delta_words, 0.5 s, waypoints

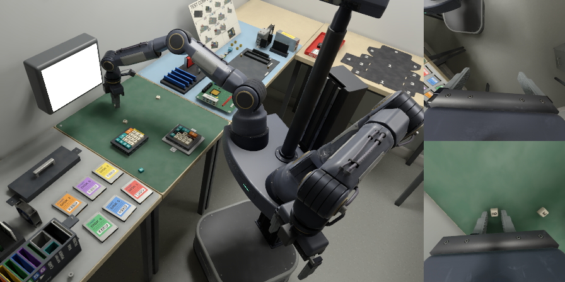R -328 1029 1205, 0 100 0, 56 0 -83, 30. L 255 696 354, 0 100 0, 42 0 -91, 110. Base. Camera 1054, 8 71 70, 99 -11 0

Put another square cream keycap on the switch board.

R down 12 tipaway 0 close 18 L right 0 B500500500
